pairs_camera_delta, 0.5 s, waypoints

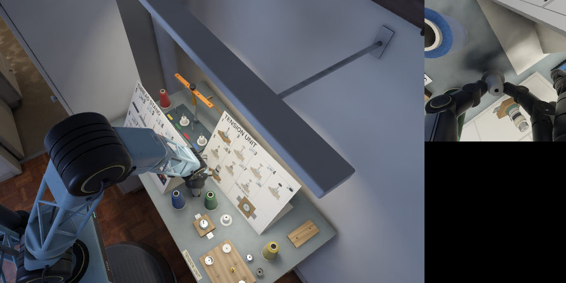R -62 167 1204, 3 34 94, 0 -94 34, 22, tips 0 -25 176, 30 100 174, 0 21 178, -30 108 170. Base. Camera 1982, -2 -55 -83

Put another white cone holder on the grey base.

position x=+51 y=-98 z=-59 rotation rx=+6.4 ry=+7.6 rz=-6.1 grip=-15 thumb thumb_x=+0 thumb_y=+12 thumb_z=-4 index index_x=+0 index_y=-6 index_z=+2 middle middle_x=+0 middle_y=-18 middle_z=-7 ring ring_x=+0 ring_y=-6 ring_z=+3 | base forward=+0 left=+0 turn_left=+0.0
